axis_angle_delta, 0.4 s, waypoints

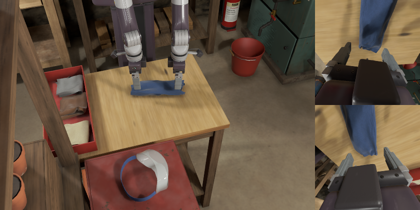R 484 -85 881, 0 4 -100, 97 -23 -1, 94. L 527 86 880, -1 -3 -100, -97 24 1, 94. Base. Camera 1555 -219 1874, -66 14 -74, 23 97 -3

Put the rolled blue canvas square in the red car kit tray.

right position: 0.6 1.9 -2.2; rotation: 0.97 -0.24 -0.01 3.0
left position: -0.9 -2.1 -2.2; rotation: -0.98 0.21 0.02 2.7
base: 0.0 0.0 0.0
